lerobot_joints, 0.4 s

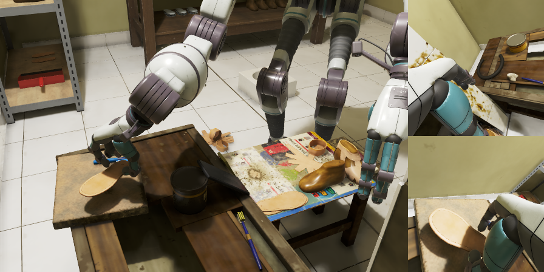R joints 70 9 -16 67 -22 -106 99, 836 -321 477, 0 -1 -100, -10 -100 1, 27, tips 24 26 134, 25 90 136, 9 56 78. L joints 56 17 -8 107 13 -86 12, 785 240 623, 0 0 -100, -100 0 0, 119, tips 21 13 152, 30 -130 154, 6 -130 154. Torso joints 252. Camera 1430 177 1072, -76 -33 -55, -40 92 0
{"right_j1.pos": 70.2, "right_j2.pos": 8.9, "right_j3.pos": -15.9, "right_j4.pos": 67.2, "right_j5.pos": -21.6, "right_j6.pos": -105.6, "right_j7.pos": 99.2, "right_grip.pos": 23, "right_thumb_x.pos": 24.0, "right_thumb_y.pos": 25.6, "right_thumb_z.pos": 133.8, "right_index_x.pos": 24.6, "right_index_y.pos": 90.0, "right_index_z.pos": 135.6, "right_middle_x.pos": 8.6, "right_middle_y.pos": 55.7, "right_middle_z.pos": 78.1, "left_j1.pos": 56.5, "left_j2.pos": 16.9, "left_j3.pos": -7.9, "left_j4.pos": 107.1, "left_j5.pos": 13.3, "left_j6.pos": -86.4, "left_j7.pos": 12.2, "left_grip.pos": 100, "left_thumb_x.pos": 21.3, "left_thumb_y.pos": 13.5, "left_thumb_z.pos": 151.9, "left_index_x.pos": 30.0, "left_index_y.pos": -129.6, "left_index_z.pos": 153.6, "left_middle_x.pos": 5.8, "left_middle_y.pos": -130.1, "left_middle_z.pos": 154.5, "t1.pos": 251.6}

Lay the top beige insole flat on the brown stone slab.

{"right_j1.pos": 73.5, "right_j2.pos": 6.7, "right_j3.pos": -13.4, "right_j4.pos": 55.8, "right_j5.pos": -23.3, "right_j6.pos": -102.9, "right_j7.pos": 107.4, "right_grip.pos": 10, "right_thumb_x.pos": 24.5, "right_thumb_y.pos": 30.9, "right_thumb_z.pos": 132.3, "right_index_x.pos": 25.5, "right_index_y.pos": 83.8, "right_index_z.pos": 133.7, "right_middle_x.pos": 8.6, "right_middle_y.pos": 55.7, "right_middle_z.pos": 78.0, "left_j1.pos": 56.5, "left_j2.pos": 16.9, "left_j3.pos": -7.9, "left_j4.pos": 107.1, "left_j5.pos": 13.4, "left_j6.pos": -86.4, "left_j7.pos": 12.2, "left_grip.pos": 100, "left_thumb_x.pos": 21.3, "left_thumb_y.pos": 13.5, "left_thumb_z.pos": 151.9, "left_index_x.pos": 30.0, "left_index_y.pos": -129.6, "left_index_z.pos": 153.6, "left_middle_x.pos": 5.8, "left_middle_y.pos": -130.1, "left_middle_z.pos": 154.5, "t1.pos": 251.6}
